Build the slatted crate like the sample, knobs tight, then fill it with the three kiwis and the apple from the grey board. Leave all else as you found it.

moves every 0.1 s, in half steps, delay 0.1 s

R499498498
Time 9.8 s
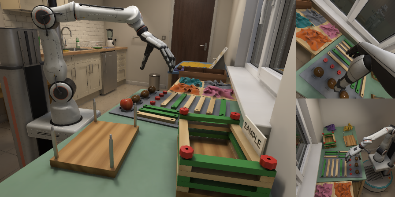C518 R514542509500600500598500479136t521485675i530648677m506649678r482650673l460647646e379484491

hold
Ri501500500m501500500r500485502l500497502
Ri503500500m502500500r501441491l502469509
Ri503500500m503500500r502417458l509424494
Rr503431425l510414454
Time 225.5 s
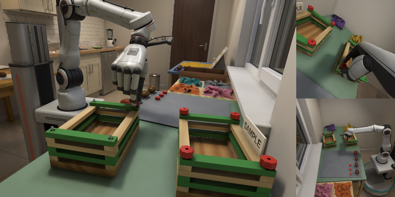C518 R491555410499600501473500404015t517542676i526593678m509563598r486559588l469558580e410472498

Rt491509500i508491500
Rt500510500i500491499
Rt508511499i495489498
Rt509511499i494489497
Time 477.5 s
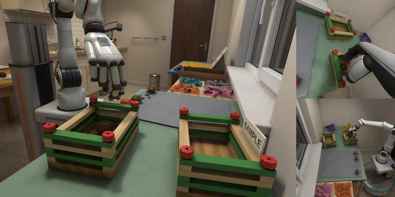C518 R469547412493599510558512420049t521531676i534602678m509602678r486558592l469555584e391469512

R535502605499488496500
R535504605499488496500
R535508605500490497500
R534510603500490497500
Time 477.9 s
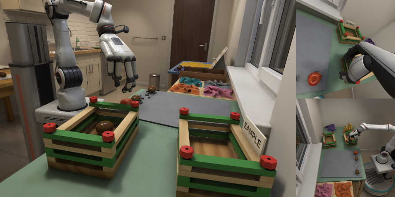C518 R477548435495600506565508424049t521531676i534602678m509602678r486557593l470555585e381471522

R535514602499490496500
R535516602499490496500
R534516600499488496500
R534518603499488496500
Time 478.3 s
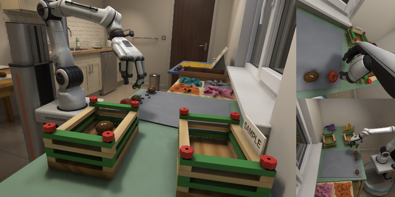C518 R484551456497600503570504429049t521531676i534602678m509602678r486557593l470555585e370473523

R534518603500490497500
R535518602500490497500
R535518602500488497500
R534520603500488497500
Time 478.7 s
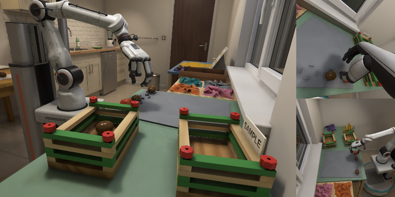C518 R492554478499600500576501435049t521531676i534602678m509602678r486557593l470555585e364474517

R535520602500488497500
R535518602502488499500
R534518600504488499500
R535518602506488500500
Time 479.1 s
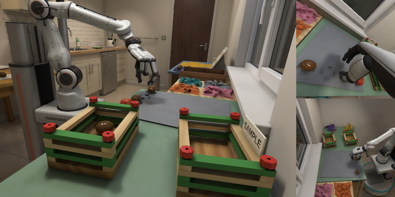C518 R500558500500600498581498441049t521531676i534602678m509602678r486557593l470555585e368473509

R536518599503488500500
R533520596503488500500
R528522584504490499500
R524524567504492499500
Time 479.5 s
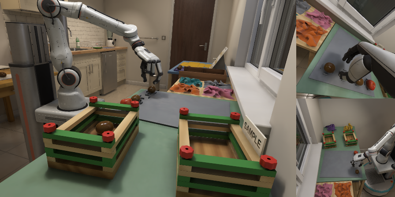C518 R507562521500600498585499448049t521531676i534602678m509602678r486557593l470555585e379470506

R515524542
R507522520
R502512506
R500502500
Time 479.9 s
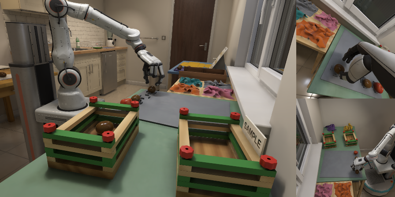C518 R510567530500600499587499450049t521531676i534602678m509602678r486557593l470555585e387470508

hold
hold
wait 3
R500500497
R499500496
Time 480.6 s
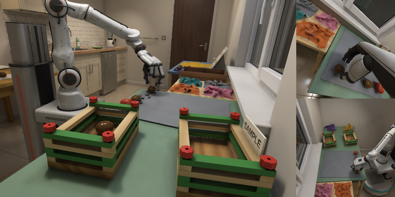C518 R510567530501600500587499450049t521531676i534602678m509602678r486557593l470555585e387470508

hold
hold
R499502498t500499500i500501500
R497522500500502500500t500494500i500506500m500506500
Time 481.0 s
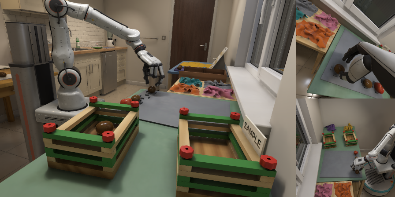C518 R510567529501600500587499450049t521531676i534602678m509602678r486557593l470555585e386470508

R494544500501504502500
R494552500
R497544497
R499524498
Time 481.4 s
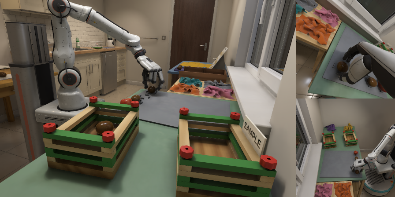C518 R509576529499600500586500449061t521526676i534607678m509608678r486557593l470555585e389469509

R499506498
hold
hold
Rt500504500i500497500m500497500
Rt500506500i500495500m500495500
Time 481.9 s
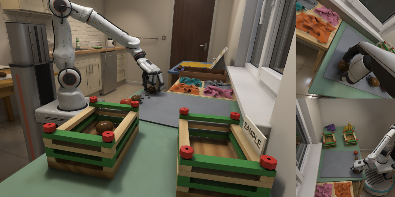C518 R509578529500600500586500449061t521526676i534607678m509608678r486557593l470555585e391469509

Rt500506500i500495500m500495500
Rt500504500i500495500m500495500
Rt500504500i500495500m500495500
Ri500495500m500495500
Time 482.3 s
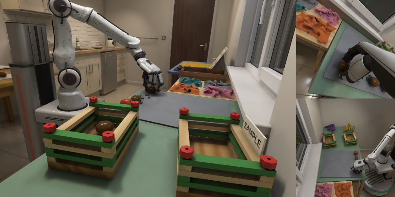C518 R509578529500600500586500449048t521531677i534601678m509601678r486557593l470555585e391469509

Rt500504500i500494500m500495500
Rt500499500i500498500m500495500
Rt500501500m500499500
Rt500505499i500497499m500499499l500500499
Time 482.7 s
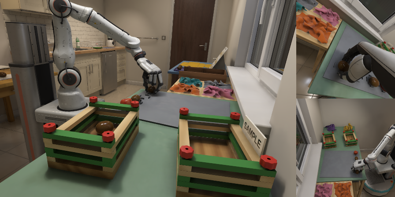C518 R509578529500600500586500449043t521532677i534597678m509596678r486557593l470555585e391469509

Rt501510498i499495499m500498499r500500496l500500496
Rt501513498i499494499m500496499l501500496
R499496498m500496499r500500496l501501496
R498480491i499493498m500495498r499500496l501501496
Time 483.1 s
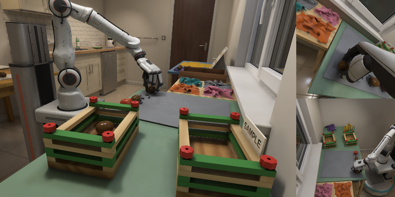C518 R509578529500600500586500449040t521535676i534596678m509596678r486557590l470555581e391469509

R494462478500502500500m500494498r499500496
R486448451500510500500r500501496l500501497
R480442425500518500500r500501496l500501497
R478446411499524498500
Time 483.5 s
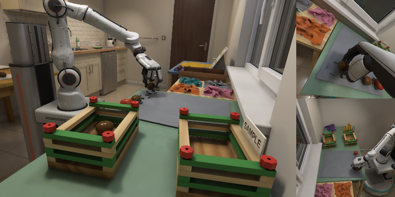C518 R507570522500600500583500445039t521535677i533595678m509595677r486558585l470557577e385470508

R477452403499526498500t501511498m499496499r500501496l500501497
R474456400498526501500
R474456400498526501500
R476456402497526503500m500496499r499502498l500501498
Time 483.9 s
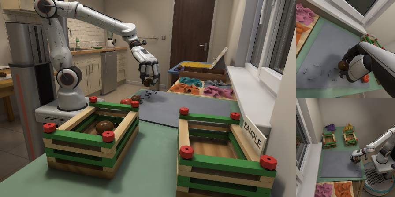C518 R502559501501600501571500430039t521535677i533595678m509595677r486559581l469558573e375471507

R477456401496528501500
R477456401497528500500
R475456398497528500500
R473462399497526503500
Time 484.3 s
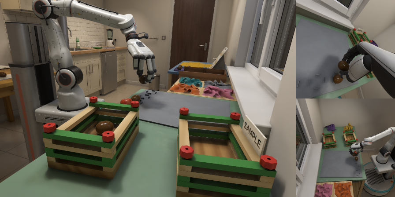C518 R497550480501600501556500417039t521535677i533595678m509595678r486560579l469559572e371472511

R475468398497526503500
R476476396496526501500
R475484392496528501500
R474492393496528501500
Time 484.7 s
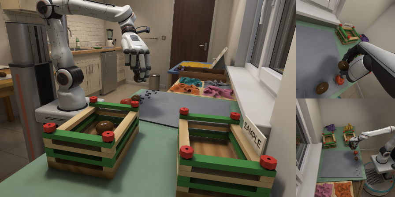C518 R491544458501600501539501408039t521535677i533595678m509595678r486560579l469559572e374471515

R474496390496526501500
R474498390496526501500
R474500393496526501500
R474500393497528500500
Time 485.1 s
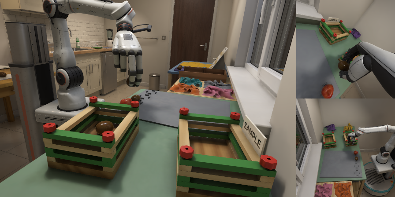C518 R485543435500600501520501402039t521535677i533595678m509595678r486560579l469559572e382470515

R472500392497528500500
R474502390496526501500
R475506395496526501500
R475514395496526501500
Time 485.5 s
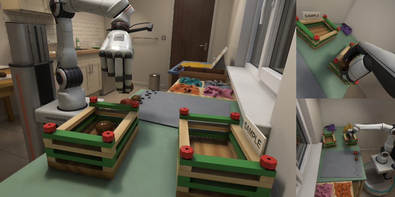C518 R480544412500600501500501400039t521535677i533595678m509595678r486560579l469559572e393469510

R475522398496526501500
R478528411496524501500
R482532428497520500500
R488528452497512500500
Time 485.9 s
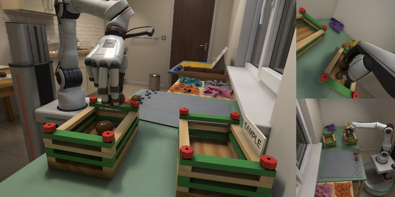C518 R475549391500600501482501402039t521535677i533595678m509595678r486560579l469559572e403471499

R492522472496506501500
R498510489
hold
R498498501t500511498r500501500
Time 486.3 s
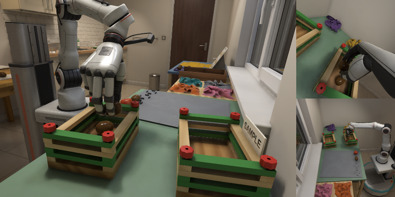C518 R473553386500600500478500402039t521535677i533595678m509595678r486560579l469559572e406472494

hold
hold
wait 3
R500498503
hold
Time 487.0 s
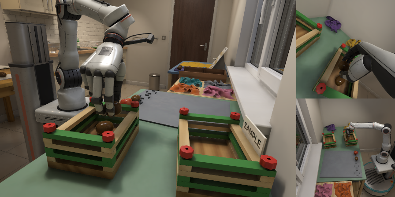C518 R473553386500600499478499402039t521535676i533595678m509595678r486561579l469559572e406472495

Ri500495500
hold
hold
R497518500
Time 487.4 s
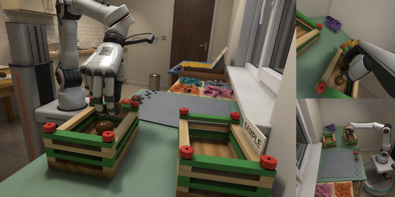C518 R473553386500600499478499402039t521535676i534595679m509595678r486561579l469559572e406472495

R496538501
R497550500503500500500
R497550500
R498542501
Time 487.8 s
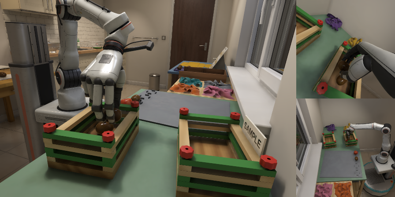C518 R473560386500600500478500402039t521535676i534595679m509595678r486561579l469559572e407472494

R498526501
R498510501
R498502501
hold
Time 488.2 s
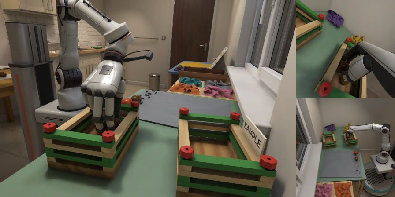C518 R473567386500600501478501402039t521535676i534595679m509595678r486561579l469559572e408473492

hold
R498500501
R498504501
R498508501
R498510501
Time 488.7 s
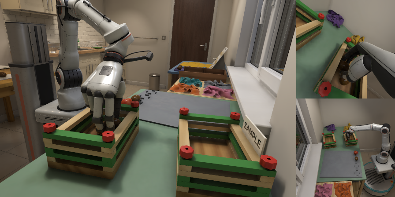C518 R473567386500600501478501402039t521535676i534595679m509595678r486561579l469559572e409473492

R500510500
R500510500t502510498i499494498
R498510501
R498510501
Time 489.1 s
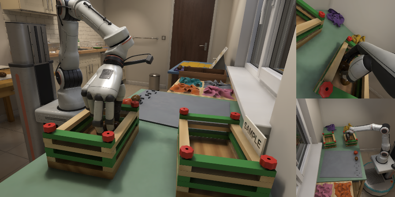C518 R473570386500600501478501402039t521535676i534595679m509595678r486561579l469559572e409473491

R498510501
R500510503
R500508503
R498508501
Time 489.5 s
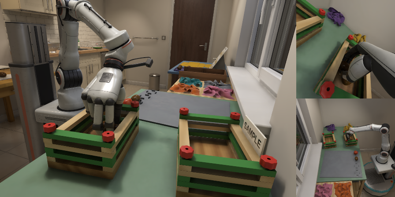C518 R473573386500600501478501402039t521535677i534595678m509595678r486561579l469559572e410473491

R498510501
R498510501
R500508500
R498498501
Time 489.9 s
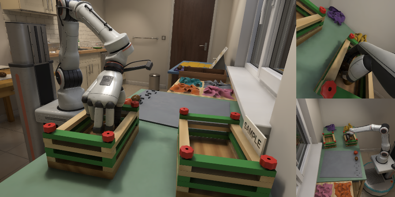C518 R473575386500600501478500402039t521535676i534595678m509595678r486561579l469559572e410473490

hold
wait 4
R500498500t501507498i500497499m500497499
Rt500502500i500499500m500499500
Rt500499500i500501500m500501500
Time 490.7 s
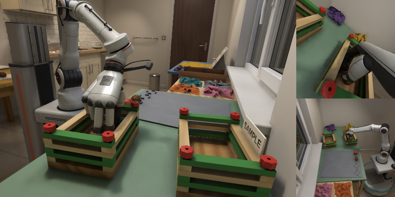C518 R473575386500600501478501402039t521535676i534595678m509595678r486561579l469559572e410473490

Rt500499500i500501500m500502500
Rt500499500i500502500m500502500
Rt500498500i500502500m500503500
Rt500494500i500508500m500507500r500499502l500499502
Rt500494500i500507500r500495505l501497507
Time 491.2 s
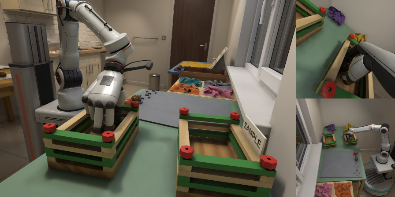C518 R473575386500600501478501402046t521532677i534598678m509599678r486561579l469559572e410473490

Rt500497500r500497508l501498505
Rm500502500r500499505l502497505
R498492501t500501500r500500504l501499506
R498470501r500500503
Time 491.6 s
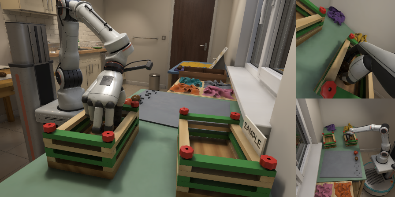C518 R473575386500600501478501402056t521527677i534605678m509604678r486557587l470555579e410473490

R498442501r500500503l500501504
R498414501r500500503l500500502
R498402501r500500503
R498404501r500500503l501500501
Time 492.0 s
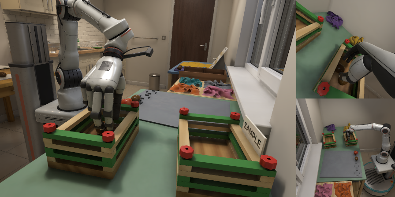C518 R473561386500600500478500402056t521528677i534605678m509605678r486557591l469555584e408472493

R500422503
R501444502
R500466500
R500486500
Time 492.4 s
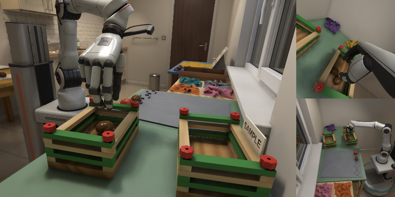C518 R473545386500600500478500402056t521528677i534605678m509605678r486557593l470556585e406472495

R498496501
hold
hold
B499498500
B495491500
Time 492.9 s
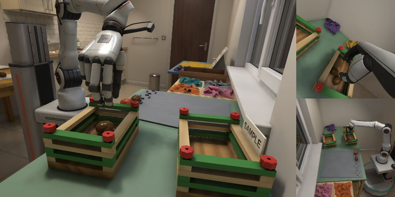C518 R473545386500600501478500402056t521528677i534605678m509605678r486557593l470556585e406472495

B487478500
B480465500
B475456499
B473453499
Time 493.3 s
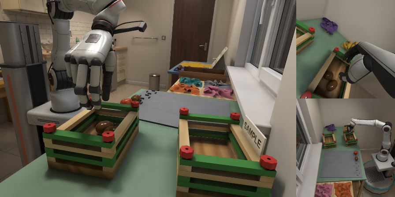C518 R464544377499600500478500402056t521528677i534605678m509605678r486557593l470556585e399472488

B473454500
B476460500
B482469500
B490483500
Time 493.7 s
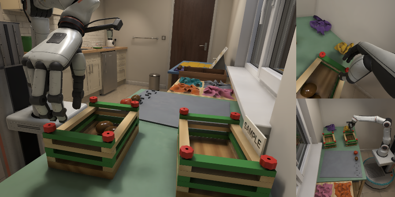C518 R449545360500600501478501402056t521528677i534605678m509605678r486557593l470556585e384472471

hold
hold
hold
hold
